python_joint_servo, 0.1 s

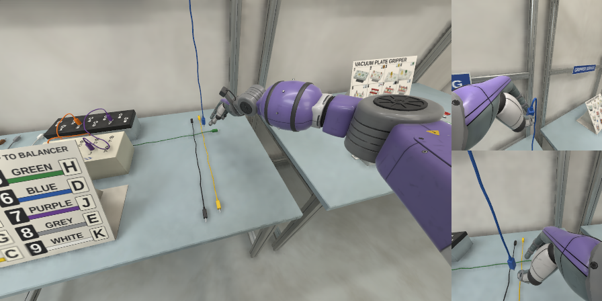R joints 105 19 -99 65 -105 26 -107, 674 56 149, 2 65 -76, 100 -3 0, 15, tips 15 26 124, 15 68 125, 6 44 74, -10 40 66. L joints 142 31 -86 53 110 -57 34, 661 111 591, 22 -64 -73, -96 0 -29, 2, tips 16 -34 124, 16 -57 125, 6 -45 63, -10 -43 56. Torso joints 470. Base. Head 0 46. Camera 148 0 510, 70 0 -72, 0 -100 0
right.servo_j([1.832, 0.324, -1.729, 1.139, -1.841, 0.459, -1.865])
right.gripper.move(0.015)
right.move_thumb(0.015, 0.026, 0.124)
right.move_index(0.015, 0.068, 0.125)
right.move_middle(0.006, 0.044, 0.074)
right.move_ring(-0.010, 0.040, 0.066)
left.servo_j([2.485, 0.541, -1.498, 0.924, 1.916, -0.990, 0.589])
left.gripper.move(0.002)
left.move_thumb(0.016, -0.034, 0.124)
left.move_index(0.016, -0.057, 0.125)
left.move_middle(0.006, -0.045, 0.063)
left.move_ring(-0.010, -0.043, 0.056)
torso.move(0.470)
base.move(0.000, 0.000, 0.000)
head.move(0.001, 0.799)

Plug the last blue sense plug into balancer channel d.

right.servo_j([1.827, 0.284, -1.726, 1.105, -1.828, 0.474, -1.864])
right.gripper.move(0.010)
right.move_thumb(0.015, 0.028, 0.124)
right.move_index(0.015, 0.067, 0.125)
right.move_middle(0.005, 0.044, 0.074)
right.move_ring(-0.011, 0.040, 0.066)
left.gripper.move(0.000)
left.move_thumb(0.017, -0.047, 0.119)
left.move_index(0.018, -0.043, 0.120)
left.move_middle(0.006, -0.046, 0.063)
